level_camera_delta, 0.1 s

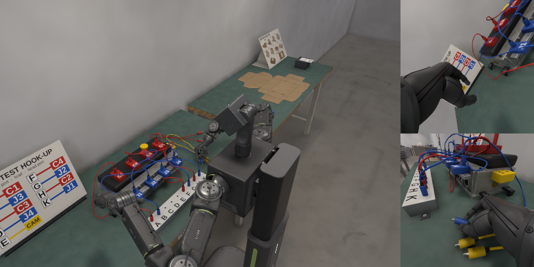R 15 1110 1304, 10 79 -61, -99 -1 -17, 2, tips 14 29 103, 13 50 104, 6 37 54, -8 34 48, -18 34 44. L -346 902 771, -31 95 8, 58 25 -78, 15, tips 12 -20 104, 13 -58 105, 5 -36 62, -8 -34 56, -18 -33 50. Base. Camera 1137, 0 58 82, 100 -1 0

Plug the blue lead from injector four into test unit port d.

R499473500500500500498t500507498i502492498m500500500r500501499l500500500 L500500500500500500500t500500500i500500500m500500500r500500500l500500500 B500500500
